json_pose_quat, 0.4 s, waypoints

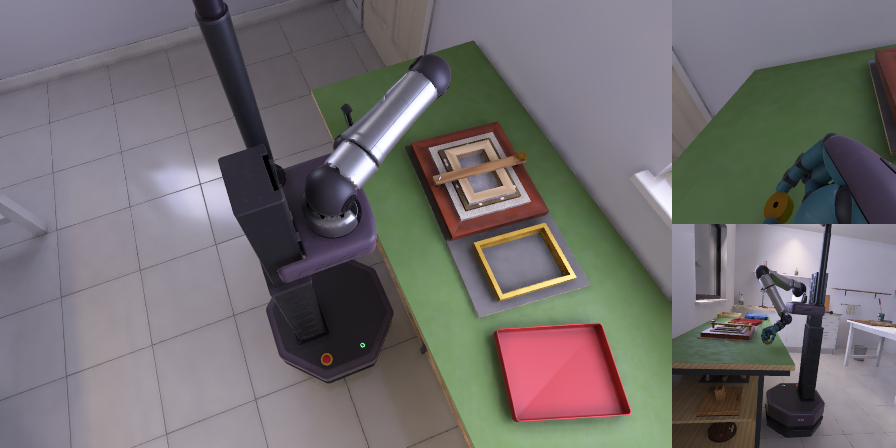R 319 409 863, 8 77 -63, 99 -10 0, 14, tips 16 26 124, 16 65 126, 6 45 63, -10 43 56, -22 42 51. Base. Camera -62 -459 1989, 12 43 -90, 94 -35 -4
{"arm": {"position": [0.319, 0.409, 0.863], "rotation": [0.287, -0.672, -0.605, -0.317], "gripper": 0.014, "thumb": [0.016, 0.026, 0.124], "index": [0.016, 0.065, 0.126], "middle": [0.006, 0.045, 0.063], "ring": [-0.010, 0.043, 0.056], "little": [-0.022, 0.042, 0.051]}, "base": [0.000, 0.000, 0.000]}

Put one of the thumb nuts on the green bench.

{"arm": {"position": [0.320, 0.409, 0.841], "rotation": [0.289, -0.673, -0.603, -0.317], "gripper": 0.000, "thumb": [0.016, 0.037, 0.122], "index": [0.017, 0.054, 0.123], "ring": [-0.010, 0.042, 0.056]}}
